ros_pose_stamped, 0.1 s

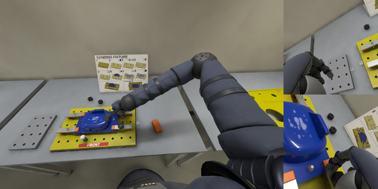R 474 36 88, 0 0 -100, 87 50 0, 41, tips 15 20 124, 24 74 125, 7 77 126, -10 41 66, -21 39 60. L 361 469 302, 0 0 -100, -100 -9 1, 20, tips 15 -23 124, 15 -71 125, 6 -43 74, -10 -40 66, -21 -39 60. Base. Head -14 46. Camera 129 -18 600, 67 -16 -72, -24 -97 0
right_pose: {position: {x: 0.4745, y: 0.0356, z: 0.0876}, orientation: {x: -0.501, y: -0.865, z: 0.001, w: 0.002}}
right_gripper: {position: 0.0414}
right_thumb: {thumb_x: 0.0153, thumb_y: 0.0196, thumb_z: 0.1243}
right_index: {index_x: 0.0237, index_y: 0.0745, index_z: 0.1253}
right_middle: {middle_x: 0.0071, middle_y: 0.0774, middle_z: 0.1261}
right_ring: {ring_x: -0.0098, ring_y: 0.0407, ring_z: 0.0658}
right_little: {little_x: -0.0210, little_y: 0.0393, little_z: 0.0598}
left_pose: {position: {x: 0.3614, y: 0.4688, z: 0.3019}, orientation: {x: 0.738, y: -0.675, z: -0.001, w: 0.003}}
left_gripper: {position: 0.0197}
left_thumb: {thumb_x: 0.0145, thumb_y: -0.0227, thumb_z: 0.1240}
left_index: {index_x: 0.0153, index_y: -0.0713, index_z: 0.1254}
left_middle: {middle_x: 0.0062, middle_y: -0.0435, middle_z: 0.0741}
left_ring: {ring_x: -0.0100, ring_y: -0.0398, ring_z: 0.0658}
left_little: {little_x: -0.0213, little_y: -0.0390, little_z: 0.0597}
base: {forward: 0.0000, left: 0.0000, turn_left: 0.000}
head: {pan: -0.239, tilt: 0.804}

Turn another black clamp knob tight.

right_pose: {position: {x: 0.4885, y: 0.0262, z: 0.0886}, orientation: {x: -0.502, y: -0.865, z: 0.000, w: 0.002}}
right_gripper: {position: 0.0407}
right_thumb: {thumb_x: 0.0154, thumb_y: 0.0202, thumb_z: 0.1244}
right_index: {index_x: 0.0238, index_y: 0.0746, index_z: 0.1253}
right_middle: {middle_x: 0.0066, middle_y: 0.0753, middle_z: 0.1256}
right_little: {little_x: -0.0207, little_y: 0.0393, little_z: 0.0600}
left_pose: {position: {x: 0.3607, y: 0.4686, z: 0.3028}, orientation: {x: 0.738, y: -0.675, z: -0.001, w: 0.002}}
left_gripper: {position: 0.0196}
left_thumb: {thumb_x: 0.0147, thumb_y: -0.0227, thumb_z: 0.1240}
left_index: {index_x: 0.0152, index_y: -0.0710, index_z: 0.1253}
left_middle: {middle_x: 0.0061, middle_y: -0.0436, middle_z: 0.0743}
left_little: {little_x: -0.0210, little_y: -0.0389, little_z: 0.0597}
base: {forward: -0.0001, left: 0.0000, turn_left: 0.000}
head: {pan: -0.237, tilt: 0.805}
